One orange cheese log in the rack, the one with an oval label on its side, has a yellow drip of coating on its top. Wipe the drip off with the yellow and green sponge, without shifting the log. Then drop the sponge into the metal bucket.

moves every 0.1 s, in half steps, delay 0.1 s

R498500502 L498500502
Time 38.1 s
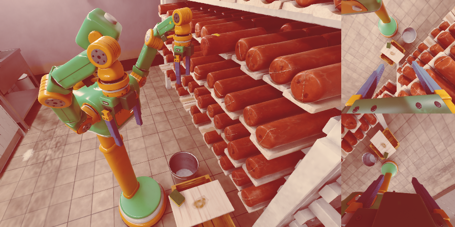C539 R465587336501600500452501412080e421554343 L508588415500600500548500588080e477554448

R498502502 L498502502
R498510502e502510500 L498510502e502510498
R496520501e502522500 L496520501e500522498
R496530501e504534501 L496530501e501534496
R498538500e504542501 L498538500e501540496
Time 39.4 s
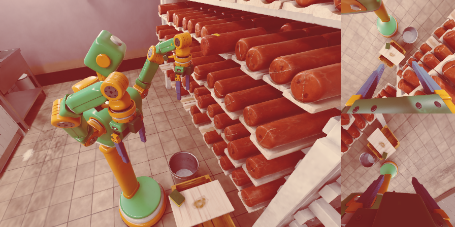C539 R464608336501600500452501412080e420573342 L508609415500600500548500588080e478573449

R498540502e502542500 L498542502e500542498
R498542502e502542500 L498542502e502542498
R498540502e502542500 L498540502e502542498
R498538500e504542501 L498538500e501542496
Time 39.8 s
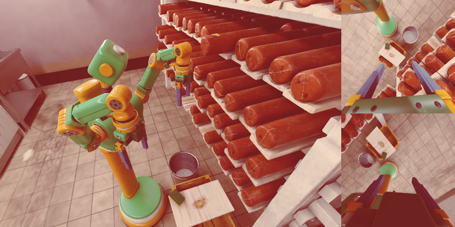C539 R465616336501600500452501412080e420581343 L508617415500600500548500588080e478581449

R498542500e502542498 L496542499e500542498
R496542501e502542500 L496540501e500542498
R496542501e502544500 L498540502e502544498
R498542502e504544501 L498542502e502544498
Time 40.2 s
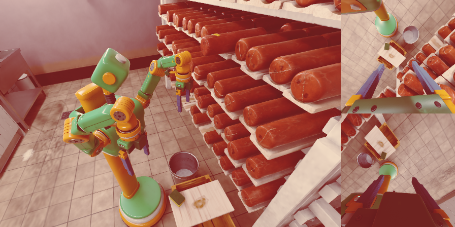C539 R465625336501600501452501412080e420590343 L507626415500600500548500588080e477590449

R498542502e504544501 L498542502e502544498
R498542502e502544500 L498544502e500544498
R498542500e502544500 L498544502e500544498
R498542500e502544500 L498542500e500544498
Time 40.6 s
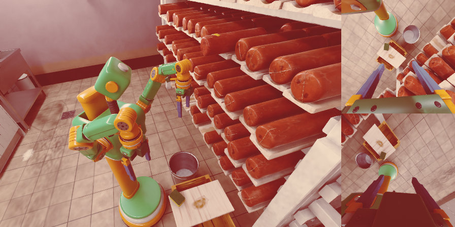C539 R464634336501600500452501412080e420599343 L508635415500600500548500588080e478599449

R498542502e502542500 L498540500e503542496
R498540502e502542500 L498540502e500542498
R498536502e506542503 L498536502e501542494
R498528502e511542506 L498528502e502542488
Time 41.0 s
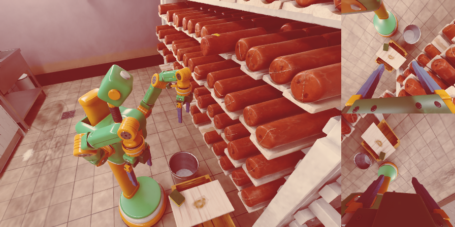C539 R465643336501600500452501412080e420608343 L508643415500600500548500588080e478608449

R498518500e510530503 L498518502e501530490
R498508500
hold
R498502502 L498502500
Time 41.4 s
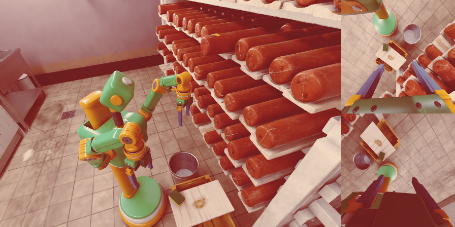C539 R464647336501600501452501412080e422614343 L508647415500600500548500588080e477614447

hold
hold
L489540492499486510500e517512521
L478582483495470519500e535526539
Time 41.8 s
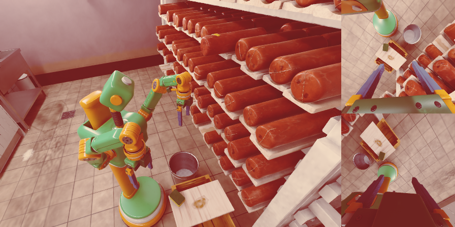C539 R464647336501600500452501412080e422614343 L508648415500600500548500588080e478614447

L475604478495460523500e546540545
L473608476492458525500e550550542
L472608474492456527500e551558538
L472608474492456527500e548562531
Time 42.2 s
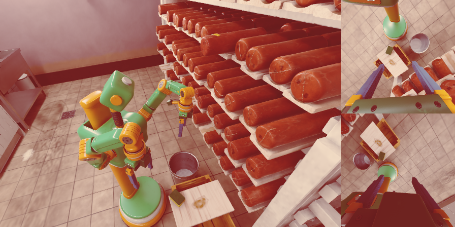C539 R465647336501600501452501412080e422614343 L503667410485599496524508597080e486621456

L474610474492456527500e543562526
L474610472492456527500e539566524
L474610472492456527500
L476610472492456527500
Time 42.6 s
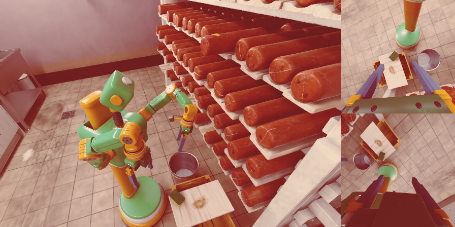C539 R465647336501600500452501412080e422614343 L498690405469594484491513599080e495633461

L476608472492454525500e522568517
L478608472490450525500
L480608471490448525500
L482608471491446523500e508572515
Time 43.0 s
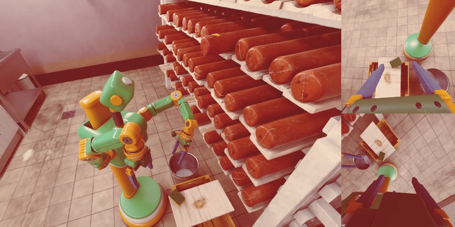C539 R465647336501600501452501412080e421614343 L493713399459586468457513589080e500647464

L484608471491442521500e504572513
L486604472489438519500e499566510
L488600474489436517500
L491594476490436513500
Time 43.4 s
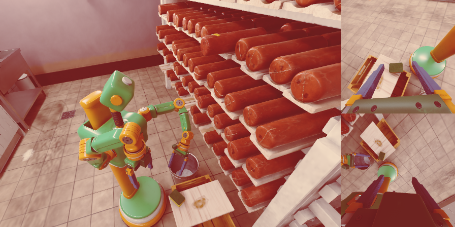C539 R465647336501600500452501412080e421614343 L490736392463576447424508564080e501662466

L495586479491434509500
L497578481491434507500
L500570486493434505500e486564482
L501564490493434503500
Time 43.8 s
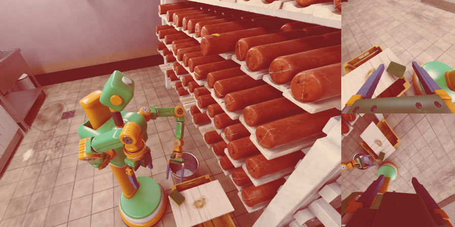C539 R465647336501600500452501412080e421613343 L488754387485569429403503523080e499675464

L505558493496432499500e470578481
L505554495496432497500
L504554499498432498500
L502552498496434499500
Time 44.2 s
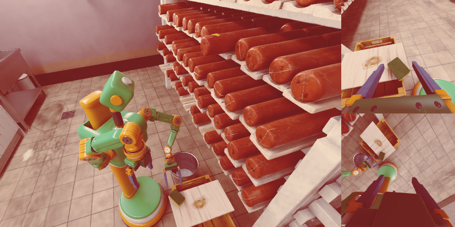C539 R464647336501600500452501412080e422614343 L489766384519566427403501476080e494691461

L502552498496434499500
L500548500496440499500
L498530502498460500500
hold
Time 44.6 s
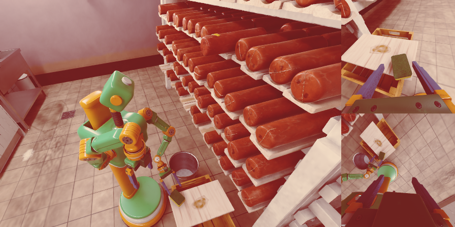C539 R464647336501600500452501412080e422614343 L489777383550564441424500435080e481706452

L500502502
hold
L500504498
L506518487
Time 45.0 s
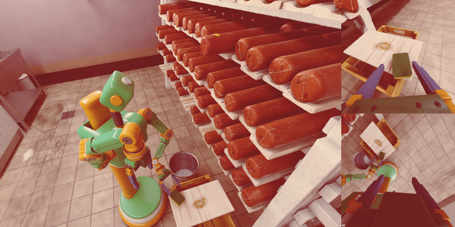C539 R464647336501600500452501412080e422614343 L489778384554564445429500430080e478708450

L510536475502498498500
L512544471
L511544477
L511542483
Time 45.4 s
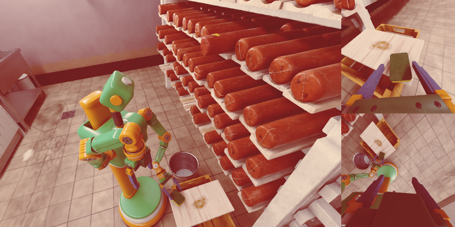C539 R464647336501600500452501412080e422614343 L491785379555564446429501429080e474710444

L508538489
L505522495
L500508500
hold
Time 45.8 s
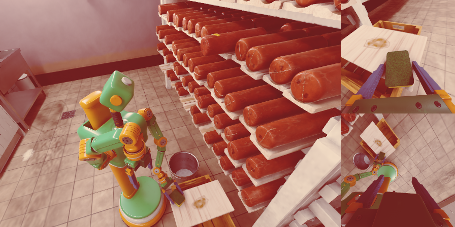C539 R464647335501600500452501412080e422614343 L493792376555564446429501429080e468712437

L500500502502500502465
hold
L500500500500500500500
hold
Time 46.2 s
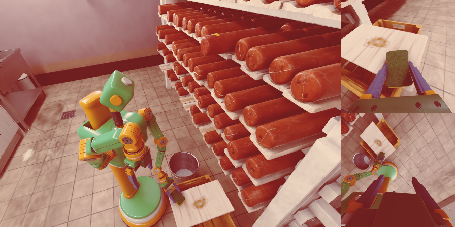C539 R464647335501600501452501412080e422614343 L493792376554565446429501429047e469711437

hold
hold
L500464500498500500500
L500426500
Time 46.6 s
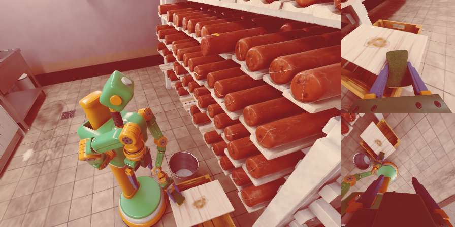C539 R464647335501600501452501412080e422614343 L493792376554565446429501429047e469712437

L507400507498496500500e566468548
L514390514498492500500e559464541
L521390525498486498500e548464541
L529392535498480498500e539468540
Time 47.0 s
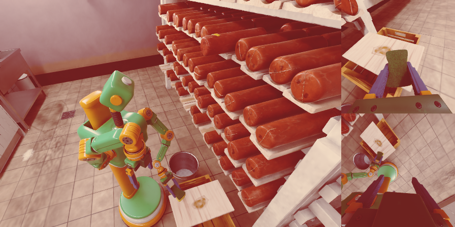C539 R465647336501600501452501412080e422614343 L494774378555565447431500428046e481706447

L537394538498476498500e534468533
L543394537498474498500
L552398532499472496500
L557398527499470496500
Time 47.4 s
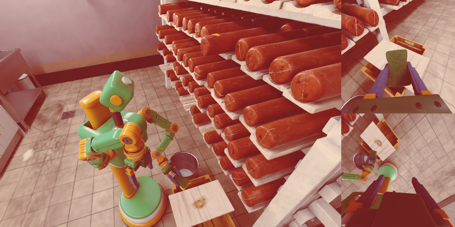C539 R464647336501600501452501412080e422614343 L501752385561565456442499418046e489698455

L562400517499472496500
L563400511500474498500
L562398507500476498500
L557396508501478496500
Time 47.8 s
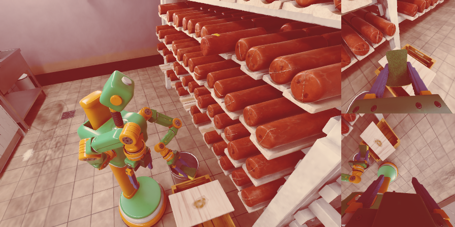C539 R464647336501600501452501412080e422614343 L513731389569565468458499409046e495691455

L551394512499480496500
L544392519498482498500
L536392528500482498500e525438492
L529392535500482498500e525420498
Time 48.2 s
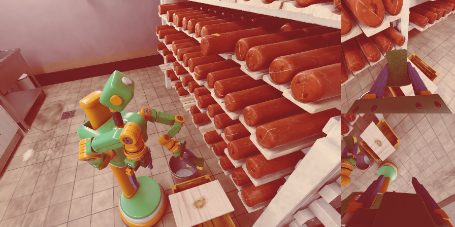C539 R465647336501600500452501412080e422614343 L524710391573565477471499404046e500682451

L522392542498482498500e521400511
L515394551498484498500e510392526
Re502502500 L509398560500482498500e496394538
L504402567500482498500e484402540
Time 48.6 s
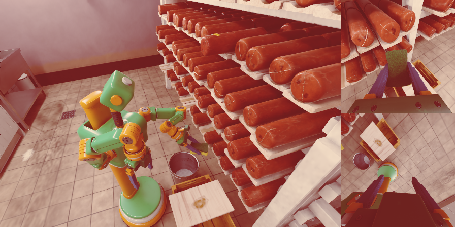C539 R465647336501600501452501412080e421613343 L529688400575565486482499402046e504663454

L499406575500480500500e475416549
L497408578500478500500e466422550
L496412580500478500500e457428548
L499412579500476500500e453434544
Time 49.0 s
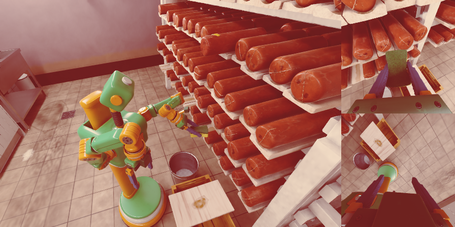C539 R465647336501600501452501412080e422614343 L530668414576565496495500400046e499644464

L503408575500474500500e451440533
L510404570502474498500e453442519
L517400563502474498500e455444504
L520400556500474498500e459446490
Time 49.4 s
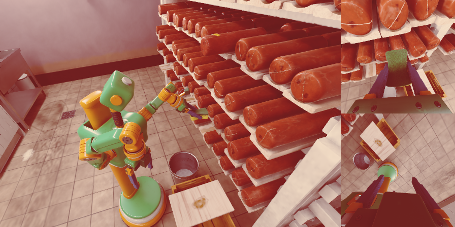C539 R464647336501600501452501412080e422614343 L531649430576565508511500401046e489632471

L521406548500478498500e467452479
L519418539503482496500e474460472
L511448524503488496500
hold
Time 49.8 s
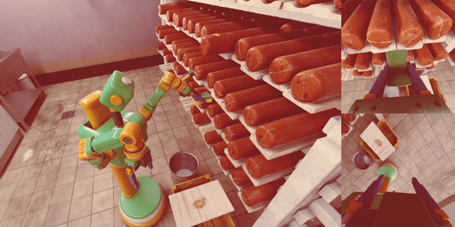C539 R465647336501600500452501412080e422614343 L535630439573566520526500403046e482622468

hold
hold
hold
hold
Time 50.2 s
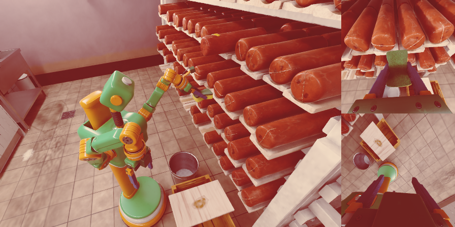C539 R465647336501600500452501412080e422614343 L536628440573565522528500404046e481621466

L496498501
hold
hold
hold
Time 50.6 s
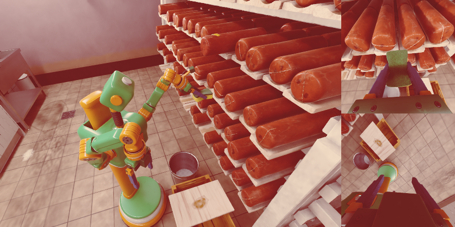C539 R465647336501600500452501412080e422614343 L536628441573564522528500404046e481621467

R498498500 L498496500
R498492500e500492500 L496492499e500490500
R498484502e498482500 L496484499e500482502
R496476501e498474498 L498474500e502474502
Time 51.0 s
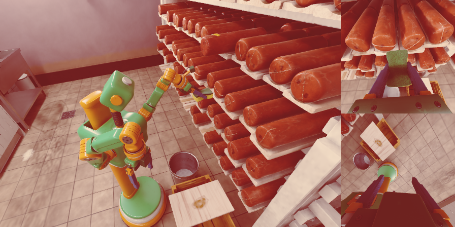C539 R465646336501600500452501412080e422613344 L536627440573564522529500404046e481620466

R496468499e500468498 L498466500e502468500
R498460500e502460500 L498458500e500460500
R498452500e506456503 L498452500e500454498
R498446500e508452513 L496446499e499452494
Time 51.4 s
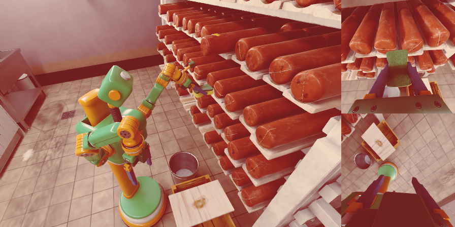C539 R464639336501600500452501412080e422606343 L536620440573564522528500404046e481613467

R498448500e508452513 L496448499e499454496
R498452502e505454509 L498450502e500456498
R498456502e502456502 L498454502e500456500
R498456500e502456500 L498456500e500456500
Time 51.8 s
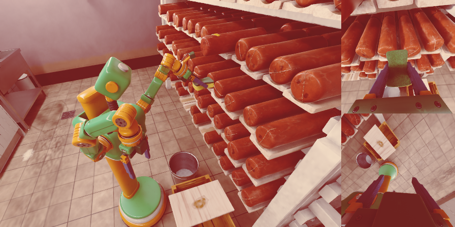C539 R465628336501600501452501412080e423596346 L536609440573565522528500404046e481603466

R496456499e502456500 L498456500e500456500
R496456499e502456502 L498454500e500458498
R498458500e502458498 L496456499e502458500
R498456502e502458500 L496456499e502458500
